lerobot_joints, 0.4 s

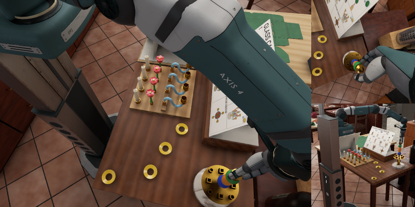R joints 22 79 40 61 -52, 644 -253 295, -52 -30 -80, 69 40 -60, 41, tips 15 19 124, 22 75 125, 4 75 125. Torso joints 936. Base. Camera 476 -380 799, -15 50 -86, 98 21 -5
{"j1.pos": 21.9, "j2.pos": 78.8, "j3.pos": 40.0, "j4.pos": 61.1, "j5.pos": -51.6, "grip.pos": 43, "thumb_x.pos": 14.8, "thumb_y.pos": 18.7, "thumb_z.pos": 124.5, "index_x.pos": 21.5, "index_y.pos": 75.1, "index_z.pos": 125.1, "middle_x.pos": 3.8, "middle_y.pos": 75.0, "middle_z.pos": 125.1, "t1.pos": 936.0, "forward.pos": 0.0, "left.pos": 0.0, "turn_left.pos": 0.0}

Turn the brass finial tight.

{"j1.pos": 20.1, "j2.pos": 71.3, "j3.pos": 55.4, "j4.pos": 53.1, "j5.pos": -100.8, "grip.pos": 43, "thumb_x.pos": 14.7, "thumb_y.pos": 18.7, "thumb_z.pos": 124.5, "index_x.pos": 21.5, "index_y.pos": 75.4, "index_z.pos": 125.1, "middle_x.pos": 3.8, "middle_y.pos": 75.1, "middle_z.pos": 125.0, "t1.pos": 935.9, "forward.pos": 0.0, "left.pos": 0.0, "turn_left.pos": 0.0}
